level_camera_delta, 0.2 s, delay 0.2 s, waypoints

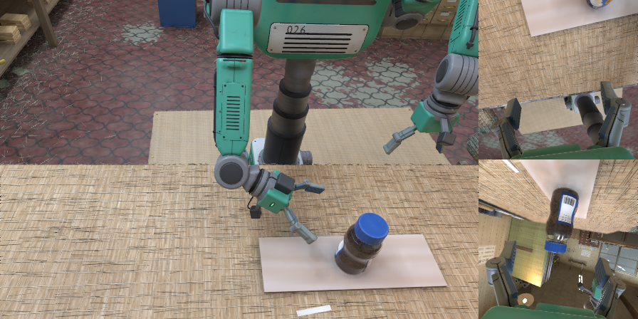R 212 605 406, 90 34 -27, 29 0 96, 116. L 461 559 569, 0 100 0, -100 0 -8, 116. Base. Camera 856, 4 73 68, 100 -6 0

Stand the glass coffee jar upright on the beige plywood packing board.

done
